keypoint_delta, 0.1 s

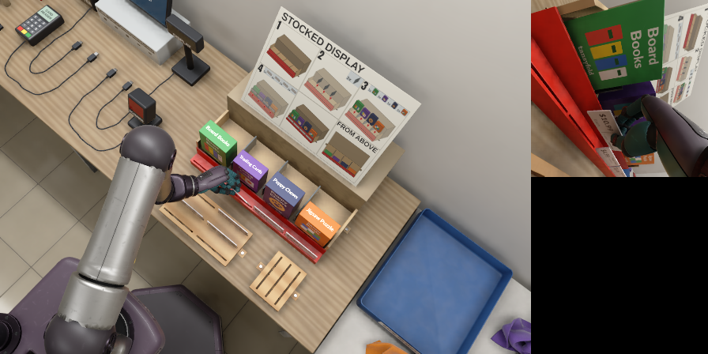R -15 1221 414, 66 71 -23, 59 -30 75, 0, tips 15 38 124, 23 53 125, 6 52 125, -10 42 56, -22 41 52. Base. Camera 1322, 6 94 35, 100 -7 0

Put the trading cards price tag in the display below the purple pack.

R502515500501499500501499500t501507497i499497499m500497499r499501499l500501499 B500500500
